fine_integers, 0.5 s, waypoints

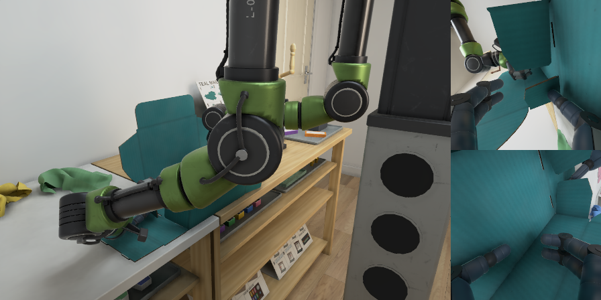R 435 -12 24, 32 59 -74, 34 66 67, 42, tips 0 -30 129, 12 29 131, -12 29 131. L 417 137 67, 18 -98 -5, 39 12 -91, 70, tips 0 44 145, 12 -43 145, -12 -43 145. Base. Camera -161 576 436, 58 -75 -32, -79 -61 -1
43538,-1240,2437,6584,26956,10308,4206,0,-3016,12948,1151,2883,13055,-1151,2919,13093,41697,13709,6651,2330,20090,-18409,6970,0,4369,14469,1151,-4312,14538,-1151,-4312,14538,0,0,0

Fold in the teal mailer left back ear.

43365,-1167,1447,6640,26860,10575,5926,0,-4977,13426,1152,2924,13053,-1151,2902,13084,43912,7062,6624,2401,20874,-18906,6972,0,4380,14375,1152,-4318,14531,-1152,-4318,14531,-11,-15,0
